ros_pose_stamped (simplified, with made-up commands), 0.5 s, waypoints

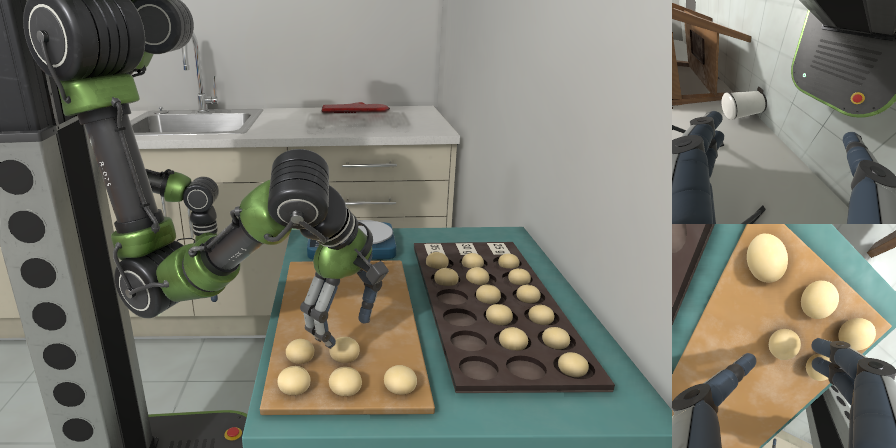R 430 -375 919, 0 0 -100, -79 -61 0, 60, tips 0 -39 145, 12 38 146, -12 38 147. L 147 129 713, 16 -63 -76, -19 74 -65, 126, tips 0 75 145, 12 -74 147, -12 -74 147. Base. Camera 383 -1051 1351, 5 93 -38, 100 -6 -2
right_pose: {position: {x: 0.4296, y: -0.3754, z: 0.9192}, orientation: {x: -0.898, y: 0.441, z: 0.000, w: 0.002}}
right_gripper: {position: 0.0604}
right_thumb: {thumb_x: 0.0000, thumb_y: -0.0395, thumb_z: 0.1455}
right_index: {index_x: 0.0115, index_y: 0.0381, index_z: 0.1465}
right_middle: {middle_x: -0.0115, middle_y: 0.0380, middle_z: 0.1467}
left_pose: {position: {x: 0.1471, y: 0.1289, z: 0.7127}, orientation: {x: -0.118, y: 0.931, z: -0.343, w: 0.043}}
left_gripper: {position: 0.1261}
left_thumb: {thumb_x: 0.0000, thumb_y: 0.0752, thumb_z: 0.1454}
left_index: {index_x: 0.0115, index_y: -0.0741, index_z: 0.1465}
left_middle: {middle_x: -0.0115, middle_y: -0.0741, middle_z: 0.1465}
base: {forward: 0.0000, left: 0.0000, turn_left: 0.000}

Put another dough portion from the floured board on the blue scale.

right_pose: {position: {x: 0.4298, y: -0.3750, z: 0.8930}, orientation: {x: -0.898, y: 0.441, z: 0.000, w: 0.002}}
right_gripper: {position: 0.0487}
right_thumb: {thumb_x: 0.0000, thumb_y: -0.0327, thumb_z: 0.1455}
right_index: {index_x: 0.0115, index_y: 0.0314, index_z: 0.1465}
right_middle: {middle_x: -0.0115, middle_y: 0.0314, middle_z: 0.1467}
left_pose: {position: {x: 0.1472, y: 0.1290, z: 0.7127}, orientation: {x: -0.119, y: 0.931, z: -0.343, w: 0.042}}
base: {forward: 0.0001, left: 0.0001, turn_left: 0.000}
